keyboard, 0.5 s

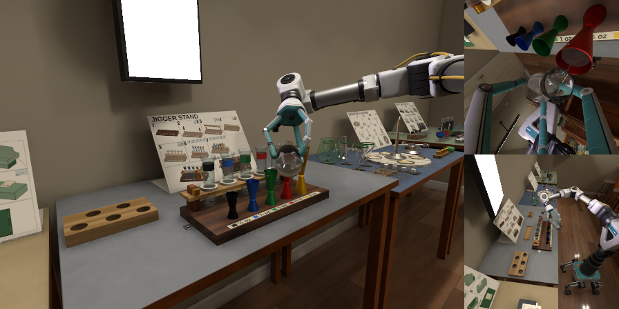R 144 136 587, -16 59 -79, 99 11 -12, 51, tips 0 -43 201, 21 17 201, -19 16 202. Base. Camera 308, -1 21 98, 100 3 0

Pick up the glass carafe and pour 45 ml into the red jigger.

> x15
